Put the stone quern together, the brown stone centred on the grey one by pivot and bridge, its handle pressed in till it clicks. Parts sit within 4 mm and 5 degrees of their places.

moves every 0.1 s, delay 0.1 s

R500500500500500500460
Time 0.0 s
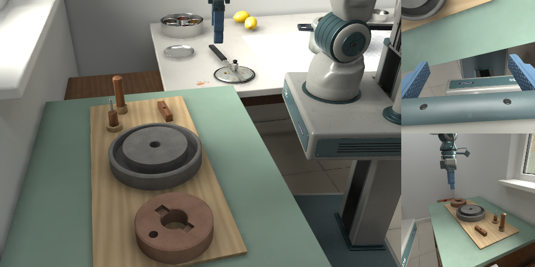C535 R509587475500600500498500600110e589503502

R499503495500501500500
R498508486500504500500
R495515473500507500500
R493521463500509500500
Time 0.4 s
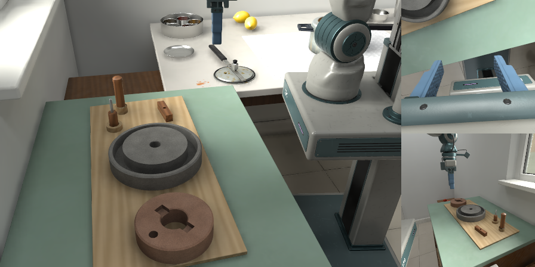C535 R508589471500600500502500600070e588503501

R492524457500511500500
R492525454500511500500
R492526453500511501500
R491526454499512501500
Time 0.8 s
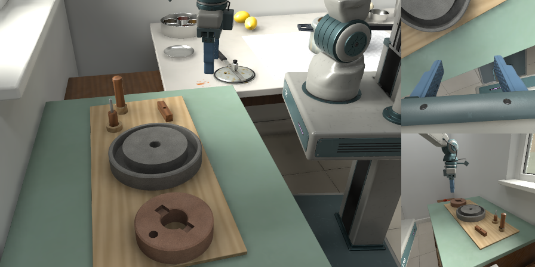C535 R505600452501600501517499599070e576505496

R492526454499512500500
R491526454500512500500
R491526453500511501500
R492525454499511501500
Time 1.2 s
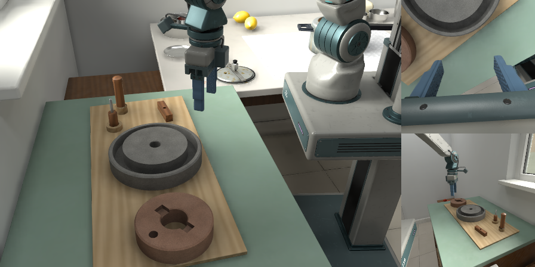C535 R502611432501600501535499594070e562510485

R492525454499512501500
R491526454499512500500
R491526454500511500500
R492525454500511501500
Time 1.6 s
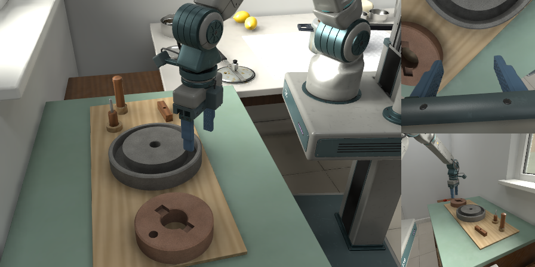C535 R499622412501600500550499586070e551519472

R493524457499511501500
R493522461499510500500
R494516470499508500500
R496510480500505501500
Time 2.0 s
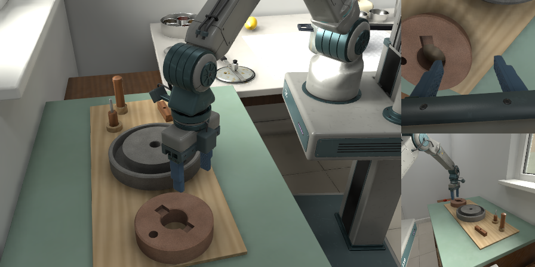C535 R496632394501600500563499577070e544531457

R498505490
hold
R500500500499500500500
hold
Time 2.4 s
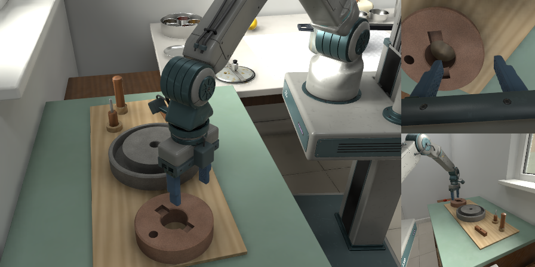C535 R495635390500600501566500576070e543535452

hold
hold
R500512501
R501524501500501500500
